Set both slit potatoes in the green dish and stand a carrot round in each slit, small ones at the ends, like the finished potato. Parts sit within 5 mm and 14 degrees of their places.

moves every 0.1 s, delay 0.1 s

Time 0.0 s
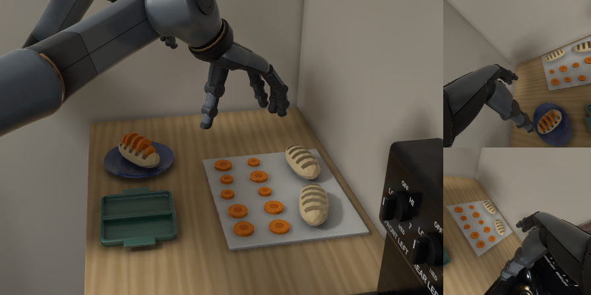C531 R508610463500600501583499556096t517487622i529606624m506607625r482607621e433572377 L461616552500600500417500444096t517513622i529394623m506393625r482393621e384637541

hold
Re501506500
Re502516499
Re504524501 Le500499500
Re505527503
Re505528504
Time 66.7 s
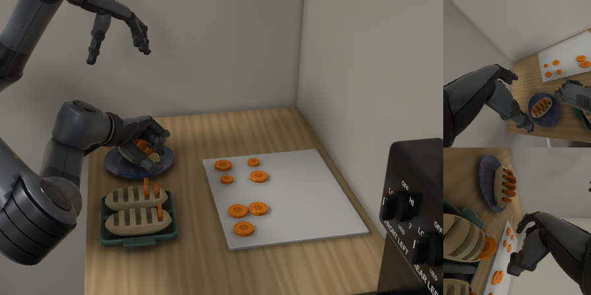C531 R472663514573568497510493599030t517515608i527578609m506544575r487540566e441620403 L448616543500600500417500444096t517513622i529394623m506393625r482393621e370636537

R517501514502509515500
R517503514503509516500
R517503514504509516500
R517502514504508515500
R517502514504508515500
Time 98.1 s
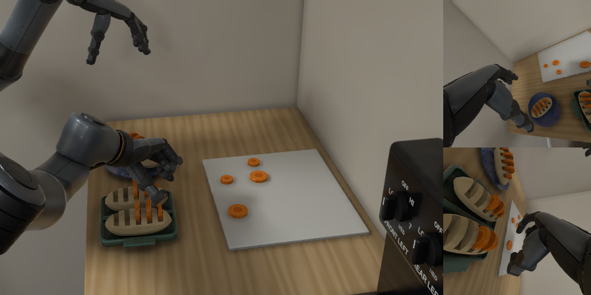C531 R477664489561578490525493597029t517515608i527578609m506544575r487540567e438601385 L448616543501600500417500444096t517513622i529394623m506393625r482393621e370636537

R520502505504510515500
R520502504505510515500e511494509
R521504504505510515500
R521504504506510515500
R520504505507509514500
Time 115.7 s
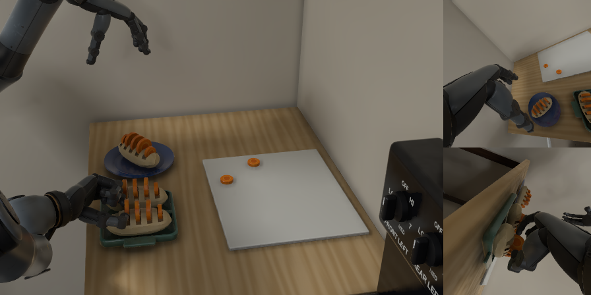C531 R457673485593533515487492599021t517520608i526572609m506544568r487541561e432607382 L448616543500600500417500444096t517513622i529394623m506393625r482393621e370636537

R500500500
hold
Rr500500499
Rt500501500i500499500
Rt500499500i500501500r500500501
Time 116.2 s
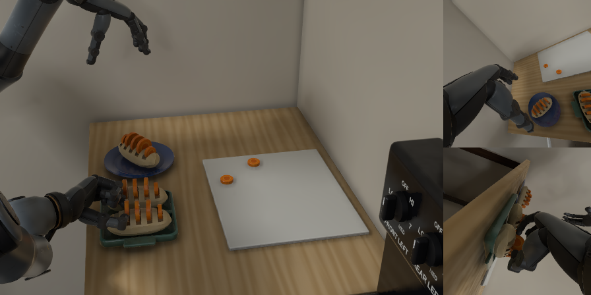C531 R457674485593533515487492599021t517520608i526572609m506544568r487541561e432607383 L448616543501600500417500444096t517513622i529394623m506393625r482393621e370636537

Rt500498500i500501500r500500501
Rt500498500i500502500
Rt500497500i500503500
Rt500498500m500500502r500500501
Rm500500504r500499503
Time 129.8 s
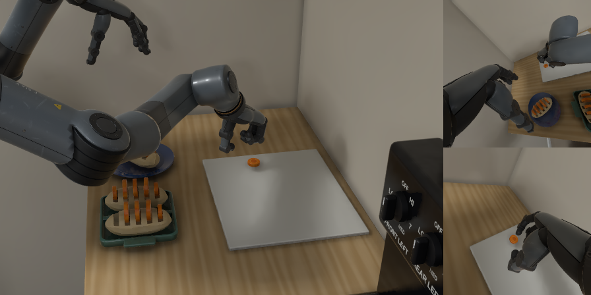C531 R513672542489599511577502564021t517520607i526572609m506544575r487540567e453615443 L448616543501600500417500444096t517513622i529394623m506393625r482393621e370636537

R516521509505505503500
R508511504
R502503501
hold
hold
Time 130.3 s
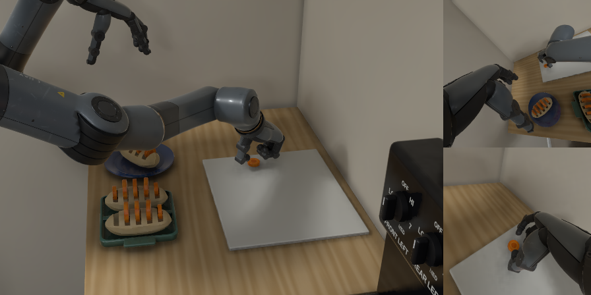C531 R520681546483597519582503557021t517520607i526572609m506544575r487540567e451615455 L448616543501600500417500444096t517513622i529394623m506393625r482393621e370636538

R499506500
R499512500
R498512501501500500500
R499509500t500503500i500497500
R500506499500500500500t500508500i499492500
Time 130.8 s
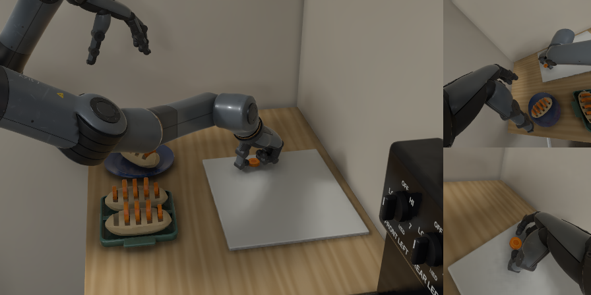C531 R520685547484597520582502558021t517520607i526572609m506544575r487540567e450616457 L448616543500600500417500444096t517513622i529394623m506393625r482393621e370636537

R500503500t500511500i499488500
Rt500509500i500495500
R500503500t500497500i500500499
Rt501498499i500498498m500500497r500500498
Rr500500497
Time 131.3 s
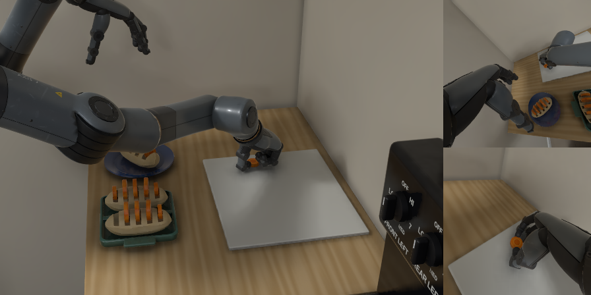C531 R520686547484597520582502558012t517527608i526566610m506544575r487540567e449616458 L447616543501600500417501444096t517513622i529394623m506393625r482393621e370636537

Rt501501500i500496499m500500497r500500497
Rt500502500m500500497r500500497
R499501500m500500497r500500497
R499494500m500500497
R499484499499499499500m500500497r500501498
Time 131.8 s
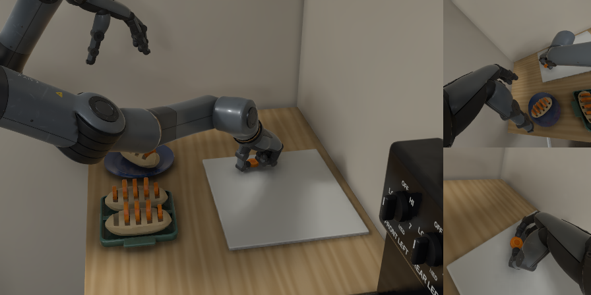C531 R520686546484597520582502558013t518525607i526565609m506544570r487540563e449616458 L447616543501600500417500444096t517513622i529394623m506393625r482393621e370636537

R499469498497497498500e511492482
R497457497496496496500e513488479
R492452494494494494500e513488475
R487455489492493493500e511489473
R481465484491491491500e508492470
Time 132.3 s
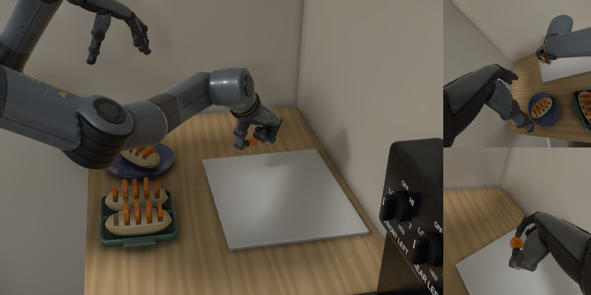C531 R519671545487598515579501561013t517525607i526565609m506544567r487541560e454612448 L448616543500600500417500444096t517513622i529394623m506393625r482393621e370636537

R476476480490490489500e505494468
R472485476490490489500
R471489475490490489500
R471493475491489488500
R471495475491489488500
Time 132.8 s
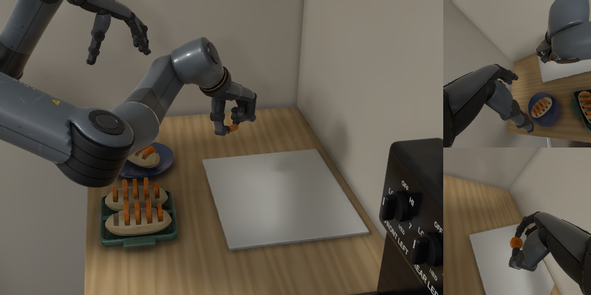C531 R506656533509600495566498575013t517525607i526565609m506544567r487541560e457609430 L448616543500600500417500444096t517513622i529394623m506393625r482393621e370636537

R470496475491489488500
R469497475492490487500
R469499474493490487500
R469500474493489487500e493492471
R470500474494489487500
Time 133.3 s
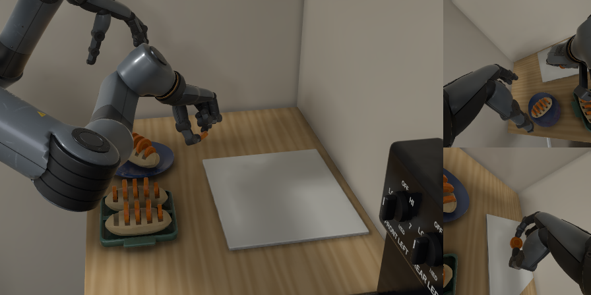C531 R491654519535593486550495587013t517525607i526565609m506544567r487541560e454608414 L448616543500600500417500444096t517513622i529394623m506393625r482393621e370636537

R470501474495490487500
R470502474495490486500
R471502475495490486500
R471504476496489486500
R471506476497489486500
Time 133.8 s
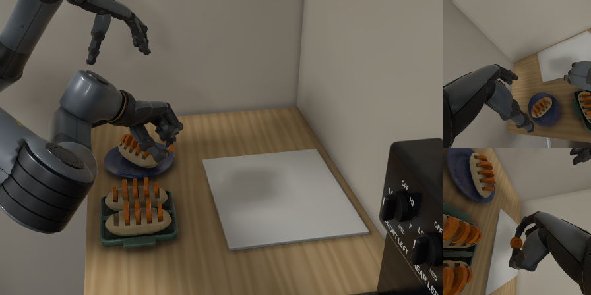C531 R477653506558580486532493595013t517525607i526565609m506544567r487541560e448604399 L448616543500600500417500444096t517513622i529394623m506393625r482393621e370636537

R472507476497490485500e486492477
R474509476498490485500
R474511478499489485500
R475514479499489486500
R477519480500490486500
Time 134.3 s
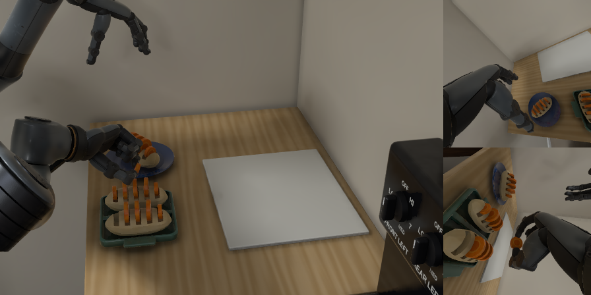C531 R461657492582558499508491599013t517525607i526565609m506544567r487541560e439601386 L448616543500600500417500444096t517513622i529394623m506393625r482393621e370636537

R480523482500490486500
R485524488500491488500
R491523493501493491500
R496516497
R498509499500499499500
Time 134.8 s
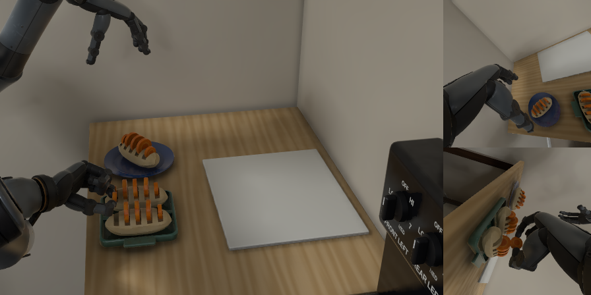C531 R452668484592538514489491599013t517525607i526565609m506544567r487541560e433603382 L448616543501600500417500444096t517513622i529394623m506393625r482393621e370636537

R500504500
R500501500
hold
hold
R502501501
R503503502
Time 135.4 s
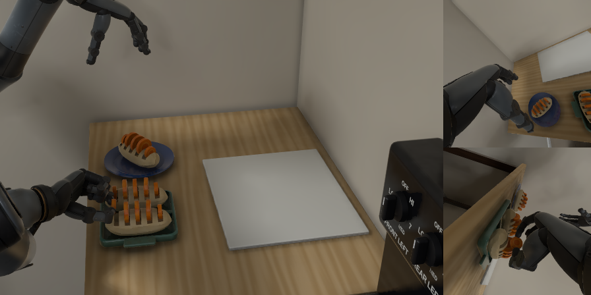C531 R452671484592537515488491599013t517525607i526565609m506544567r487541560e433604382 L448616543501600500417500444096t517513622i529394623m506393625r482393621e370636537

R502505501
R500506500e503502503
R499506500
R500506500
R500506500
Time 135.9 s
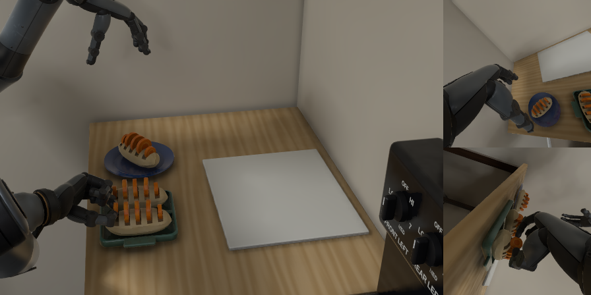C531 R452673484592537515488491599013t517525607i526565609m506544567r487541560e434606383 L448616543500600500417500444096t517513622i529394623m506393625r482393621e370636537

R499505500
hold
R500501500
hold
R500500500
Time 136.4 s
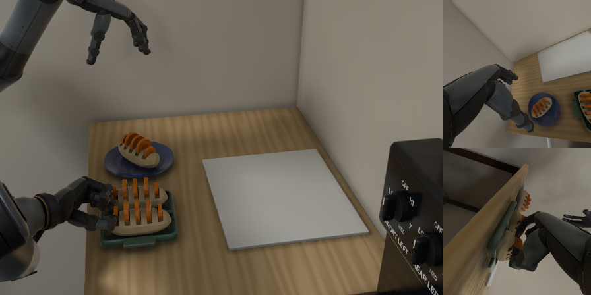C531 R452675484592537515488491599013t517525607i526565609m506544567r487541560e433607384 L448616543501600500417500444096t517513622i529394623m506393625r482393621e370636537

hold
Ri500498500
Rt500501500i500499500
Rt500499500i500501500
Rt500498500i500502500
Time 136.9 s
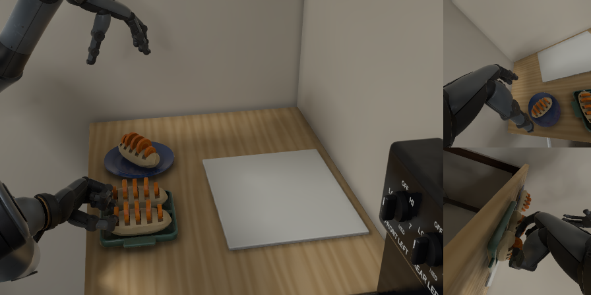C531 R452675484592537515488491599013t517525607i526566609m506544567r487541560e433607384 L448616543501600500417500444096t517513622i529394623m506393625r482393621e370636537

Rt500497500i500502499
Rt500497500i500502500
Rt500499500i500503500m500500502r500500502
Rm500500505r500499504
Rm500500506r500499505
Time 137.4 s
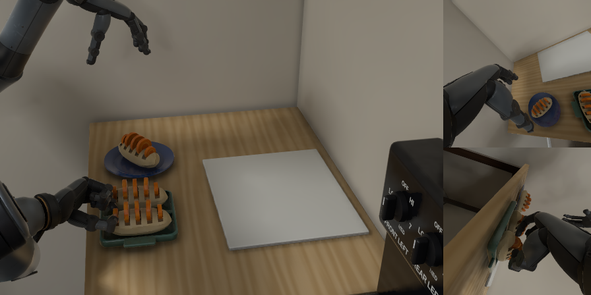C531 R452675484592537515488491599018t517522607i526569609m506544567r487541561e433607384 L448616543501600500417500444096t517513622i529394623m506393625r482393621e370636537

R500501500m500500505
R499498500r500500502
R498491500500500501500
R497481498500501503500m500500501r500500501
R495469494499503507500
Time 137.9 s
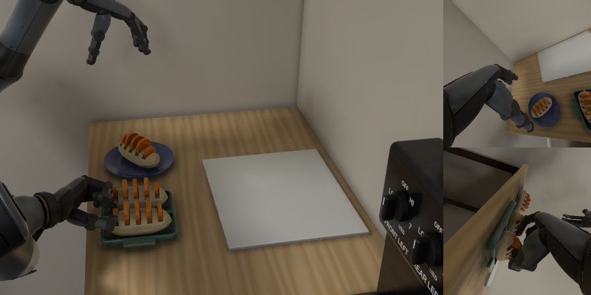C531 R452675484592537515488491599018t517522607i526570609m506544574r487540566e433606383 L448616543500600500417500444096t517513622i529394623m506393625r482393621e370636537

R495462488498504509500t500495500i500505500
R498460483499506508500t500491502i501509501
R501465483499507507500
R502474487499505505500e495469492
R501485492500503502500e491484491
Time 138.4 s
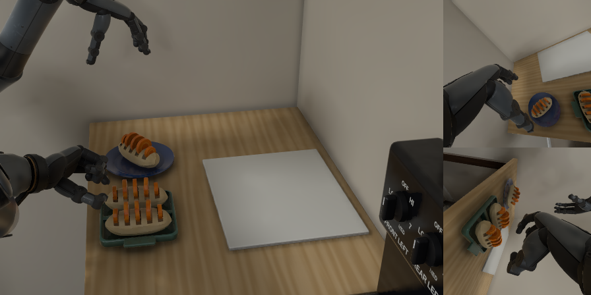C531 R450656477586551506498492600030t517515609i527578610m506544575r487540566e434587377 L448616543501600500417500444096t517513622i529394623m506393625r482393621e370636537

Re493497494
R500498499
hold
hold
hold
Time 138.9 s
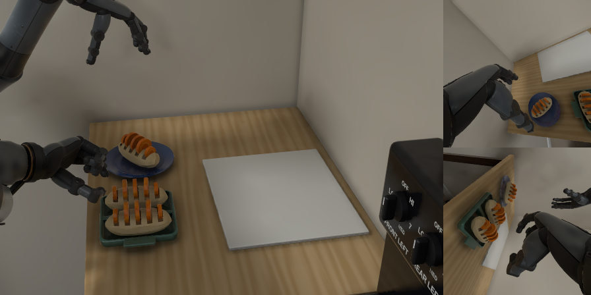C531 R451652475585552504500492600032t517513609i527579610m506544575r487540566e431582375 L448616543501600500417500444096t517513622i529394623m506393625r482393621e370636537

hold
R500500500
hold
hold
hold
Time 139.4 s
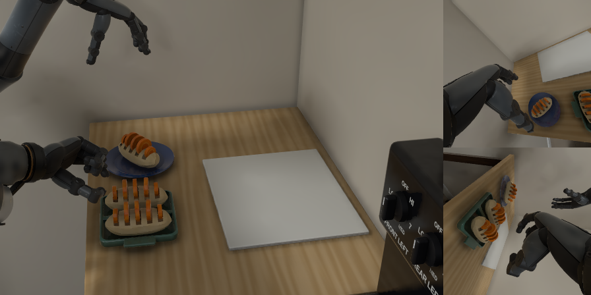C531 R451652475585552504500492600032t517513609i527579610m506544575r487540566e431583375 L448616543501600500417500444096t517513622i529394623m506393625r482393621e370636537

hold
hold
hold
hold
hold
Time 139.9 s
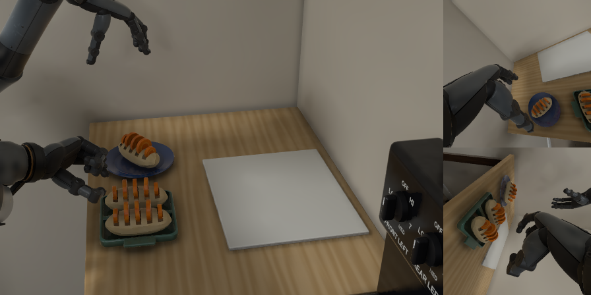C531 R451652475585552504500492600032t517513609i527579610m506544575r487540566e431583375 L448616543501600500417500444096t517513622i529394623m506393625r482393621e370636537

done
